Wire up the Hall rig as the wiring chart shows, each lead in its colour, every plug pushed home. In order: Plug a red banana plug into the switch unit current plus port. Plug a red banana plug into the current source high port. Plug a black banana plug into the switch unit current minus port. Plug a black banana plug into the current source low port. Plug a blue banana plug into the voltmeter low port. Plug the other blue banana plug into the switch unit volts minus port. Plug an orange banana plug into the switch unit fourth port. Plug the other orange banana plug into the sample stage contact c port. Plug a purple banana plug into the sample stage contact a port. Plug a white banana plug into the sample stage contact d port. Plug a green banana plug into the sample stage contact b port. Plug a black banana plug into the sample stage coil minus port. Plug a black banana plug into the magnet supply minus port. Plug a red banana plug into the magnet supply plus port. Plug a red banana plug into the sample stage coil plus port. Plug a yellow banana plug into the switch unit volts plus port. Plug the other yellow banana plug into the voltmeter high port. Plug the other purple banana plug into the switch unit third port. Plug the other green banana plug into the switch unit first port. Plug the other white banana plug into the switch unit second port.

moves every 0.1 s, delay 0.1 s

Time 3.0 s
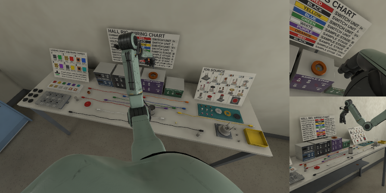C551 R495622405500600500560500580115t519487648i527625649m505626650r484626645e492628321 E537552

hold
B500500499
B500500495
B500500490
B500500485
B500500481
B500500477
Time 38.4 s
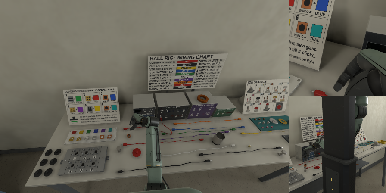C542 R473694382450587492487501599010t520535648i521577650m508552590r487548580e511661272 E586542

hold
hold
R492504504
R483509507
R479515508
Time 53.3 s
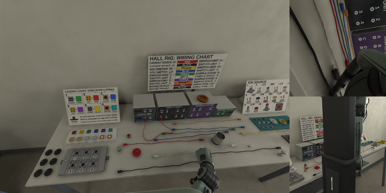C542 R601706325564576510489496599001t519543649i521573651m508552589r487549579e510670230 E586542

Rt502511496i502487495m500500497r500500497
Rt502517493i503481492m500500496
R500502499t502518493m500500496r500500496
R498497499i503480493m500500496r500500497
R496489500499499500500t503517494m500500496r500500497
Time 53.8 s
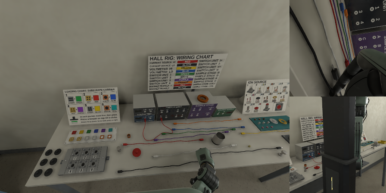C542 R601706325564576510489496599000t519545648i521571650m508553586r487549576e510670230 E586542

R492478502500496500500t503515495i503483494m500500496r500500497
R488471505500492500500t502509498i502489497m500500496r500501497
R485470510500487500500i502490497m500500496r500501497
R483472515500484501500t502511497i502488496m500500497r500501497
R482477519500482501500t502514496i502487496m500501497r500501497
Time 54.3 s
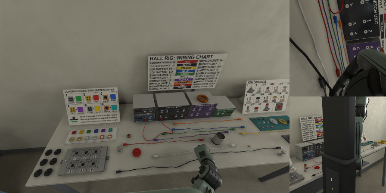C542 R595694327562576518477496597000t519544649i522570651m508553579r487550571e511670230 E586542

R482482522500481500500t502515495i502485495
R482485525500481500500t503517494i503483494r500501498
R482486527500482501500t503518494i503481493
R481488530500481501500
R481489532500481501500
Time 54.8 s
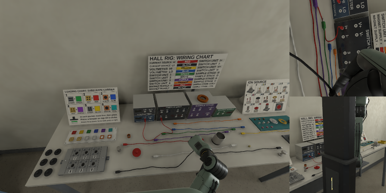C542 R585685340553576537446497584000t519545649i523570651m508554576r487551567e519670238 E586542

R480490533500481501500
R479491535500481501500
R479492535500481500500
R479493535500481500500
R479493535500481501500
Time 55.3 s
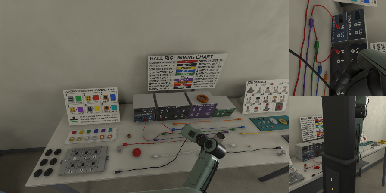C542 R573680359537576553420497560000t519545649i522570651m508554576r487551567e529666252 E586542

R479494534500482501500
R479495532501482501500
R478496530501481501500
R478498525500481500500
R478501520500482500500
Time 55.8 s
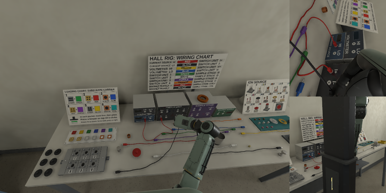C542 R560677378516576563404496529000t519545649i522570651m508554576r487551567e537659269 E586542

R479506514500483500500
R479513509500484501500t504518494
R483524508500486501500
R486533509500489500500
R491534515500494500500
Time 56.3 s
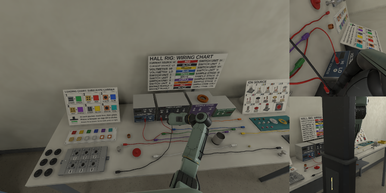C542 R548685386494576564400496496000t519545649i522570651m508554576r487551567e540652282 E586542

R495530520500498500500
R497518519
R498508514
R500502507
Rt504515495i502484494m500500499r500501500
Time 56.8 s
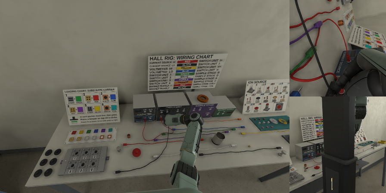C542 R545696395492576564400496492000t519544649i522570651m508554576r487551567e541647289 E586542

Rt504513496i501486495
Rt503508497i500491497
hold
hold
R500500501
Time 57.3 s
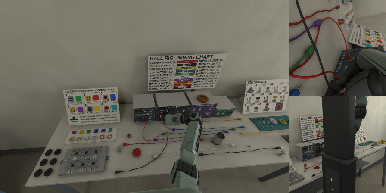C542 R545696395492576564400496492000t520543649i521570650m508554575r487552567e541647288 E586542

R501500502
R501500503
R501500503
R500500504
R499499505
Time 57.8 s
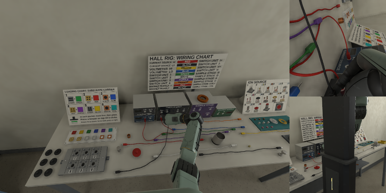C542 R545696396492576564400496492000t520543648i521570650m508554575r487552567e541646290 E586542

R499499505
R500500505
R500500503t500509498
hold
Rt501510497
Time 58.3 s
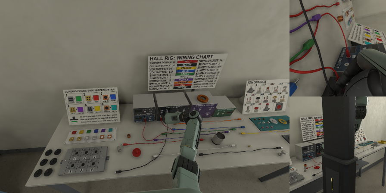C542 R545696399492576564400496492000t520543648i521570650m508554575r487552567e542644292 E586542

Rt501512496i502489496
Rt502516495i503484495m500500501r500499501
R500501502501499500500t503526490i505474489m500500502
R501501504502498500500t504536484i507464483
R501500506t504537482i507463481m500501500
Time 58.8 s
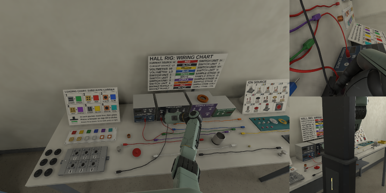C542 R545696399492576565400496491000t520544648i521570650m508554577r487551568e542643293 E586542

R500500507500499500500m500500499
R500501506r500501500
R500501507
R500501508
R500500508
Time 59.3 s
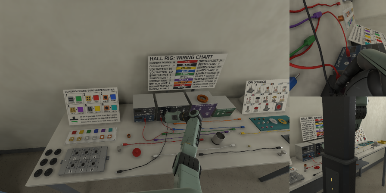C542 R545697401491576565401496490000t520546648i522570650m508554576r487552568e543641295 E586542

R500501508
R500501507
R500501507
hold
hold
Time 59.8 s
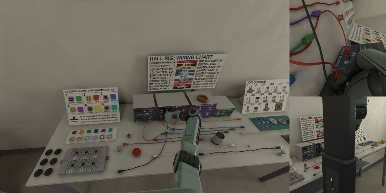C542 R545696403490576564401496490000t520546648i522570650m508554576r487552568e544640297 E586542

R500501503t502519493i503479492
R499500500500500500500t499500500i500499500
R499500500t500499500i500501500
R500499499
R501489495t500500499i500500499
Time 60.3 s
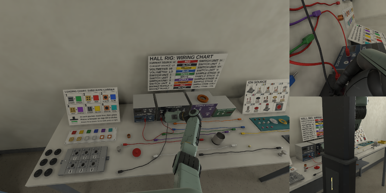C542 R545696401491576564401496490001t520543648i522572651m508554576r487552568e543641295 E586542

R500477489i500501500
R497472483499502500500t500496500i499504500m500500501r500500501
R494473478497503500500t500493501i499505500m500501504r500498505
R490475476496505500500m500500506r500497508
R484481473493508500500t499496501m500499509r500497508
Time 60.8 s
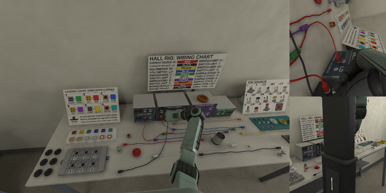C542 R544684393493578563400497493008t520539648i521576650m508554579r487550571e541647289 E586542

R478488470491510500500i499500500r500499506
R475493469489511500500m500500503
R474497469488513501500m500500503r500500502
R474500471488514502500
R474502473488514502500
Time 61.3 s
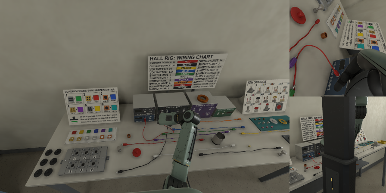C542 R531679375506589546402497518010t519536649i520577650m508553588r487548579e529659274 E586542

R476502474488513503500m499500502
R477502475488513503500
R477502476488514504500m500500501
R478502476488514505500
R478502476489513505500
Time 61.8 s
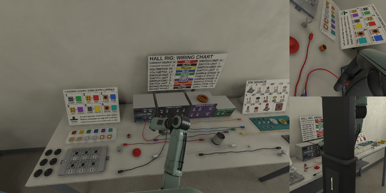C542 R519680361509596525409498542010t519536649i520577650m508553590r487548579e523663266 E586542

R478502476489513506500
R479502476489514506500
R479502476490514507500
R480502475491514508500
R480502475491514508500
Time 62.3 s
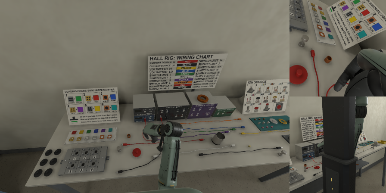C542 R507682347501600504424499565010t519536649i520577650m508553590r487548579e517667257 E586542

R479502475491514508500
R479502475491514509500
R479502474492514510500
R479502473493514510500
R479502472493513510500
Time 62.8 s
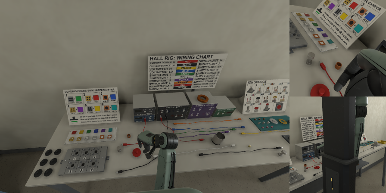C542 R495683332484598490444500583010t519536649i520577650m508553590r487548579e514669244 E586542

R478502471493513510500
R477504471494514511500
R477506470495514511500
R477511470496513511500
R479518471497513510500
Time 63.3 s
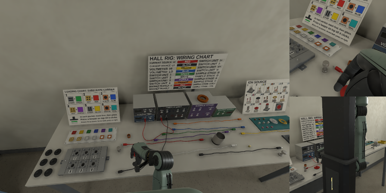C542 R480685315460590486470501595010t519536649i521577650m508553590r487548579e510669216 E586542

R485523479498509508500
R491524488499505505500
R496517496
hold
R501501500
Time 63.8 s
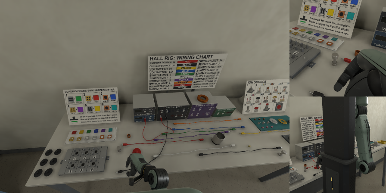C542 R475694308451587489479501598010t519536649i521577650m508553590r487548580e511666202 E586542

hold
R499501499
R492504501
R484508504
R480513504
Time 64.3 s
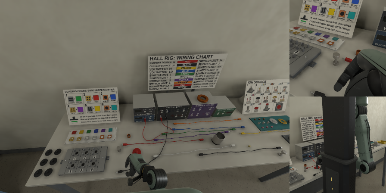C542 R473696309452587489479501598010t519536649i521577650m508553590r487548580e511666202 E586542

R479517503500501500500
R483518501
R490516500
R496513500
R498510500
